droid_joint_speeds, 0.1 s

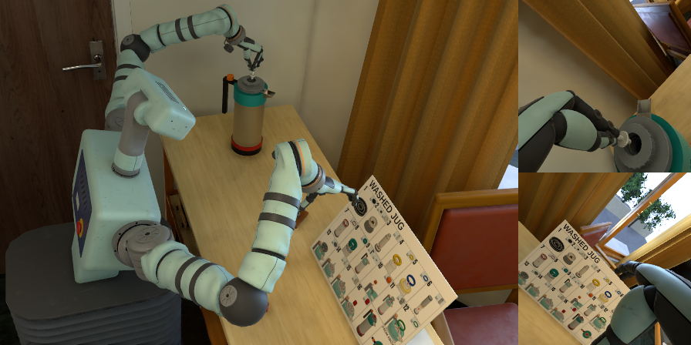R joints 116 91 -51 107 136 -120 87, 490 -287 397, 0 0 -100, 100 0 0, 81, tips 12 -32 89, 18 110 90, 3 110 91. L joints 98 101 -55 95 119 -91 48, 556 423 327, 4 4 -100, -100 1 -4, 0, tips 11 -37 105, 19 -40 105, 6 -48 106. Torso joints 137. Base. Camera 14 -1063 1290, 28 69 -67, 95 -31 7

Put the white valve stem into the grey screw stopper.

[0.00, 0.00, 0.00, 0.00, 0.00, 0.00, 0.00, 0.00, 0.000, 0.000, 0.000, 0.000, 0.000, 0.000, 0.000, 0.000, 0.000, -0.03, 0.08, 0.02, 0.16, -0.13, 0.11, 0.03, 1.00, 0.000, 0.000, 0.000, 0.000, 0.000, 0.000, 0.000, 0.000, 0.000, 0.000, 0.000, 0.000, 0.00]
